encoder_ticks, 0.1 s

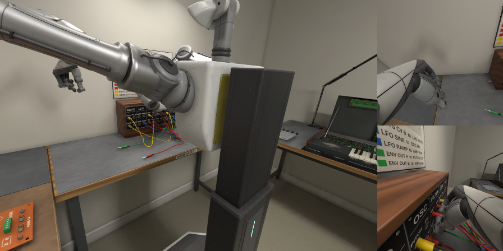R joints 109 19 -122 87 -102 92 6, 647 -116 135, 56 -20 -80, -1 -97 23, 2, tips 17 37 122, 19 62 124, 7 48 67, -11 47 60. L joints 135 108 -122 123 -98 64 -106, 501 375 335, 12 -23 -97, -89 -47 0, 5, tips 17 -35 122, 18 -66 124, 7 -47 80, -11 -43 71. Torso joints 749. Base. Camera -347 495 451, 70 -64 -32, -65 -75 6
3290,2269,666,3037,882,3096,2111,2,17,37,122,19,62,124,7,48,67,-11,47,60,3589,3277,660,3447,933,2776,840,5,17,-35,122,18,-66,124,7,-47,80,-11,-43,71,749,0,0,2048

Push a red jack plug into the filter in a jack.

3296,2271,668,3045,887,3100,2112,2,17,37,121,19,64,124,6,49,67,-11,47,60,3591,3281,661,3450,932,2780,840,5,17,-36,122,18,-66,124,7,-47,80,-11,-43,71,749,0,0,2048
